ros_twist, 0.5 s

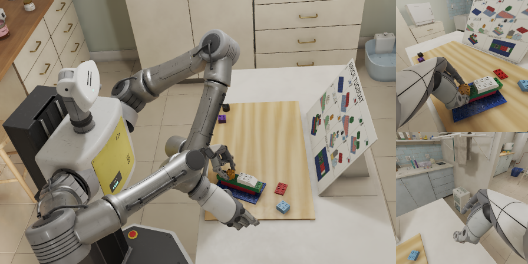R 600 -153 251, 37 43 -82, 76 -65 0, 33, tips 13 17 134, 16 85 135, 7 47 80, -11 43 71. L 468 130 71, 45 -9 -89, -19 -98 0, 15, tips 15 -27 134, 18 -69 136, 7 -48 68, -11 -47 60. Camera 791 -843 1216, -29 68 -68, 95 29 -11

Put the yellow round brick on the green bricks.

right_twist: {linear: {x: 0.000, y: 0.001, z: 0.000}, angular: {x: 0.00, y: 0.00, z: 0.00}}
right_gripper: {position: 0.033}
right_thumb: {thumb_x: 0.000, thumb_y: 0.000, thumb_z: 0.000}
right_index: {index_x: 0.000, index_y: 0.000, index_z: 0.000}
right_middle: {middle_x: 0.000, middle_y: 0.000, middle_z: 0.000}
right_ring: {ring_x: 0.000, ring_y: 0.000, ring_z: 0.000}
left_twist: {linear: {x: 0.001, y: 0.000, z: 0.023}, angular: {x: 0.00, y: 0.00, z: 0.00}}
left_gripper: {position: 0.021}
left_thumb: {thumb_x: -0.003, thumb_y: 0.024, thumb_z: 0.004}
left_index: {index_x: -0.003, index_y: -0.028, index_z: 0.005}
left_middle: {middle_x: 0.000, middle_y: 0.000, middle_z: 0.002}
left_ring: {ring_x: 0.000, ring_y: 0.001, ring_z: 0.002}
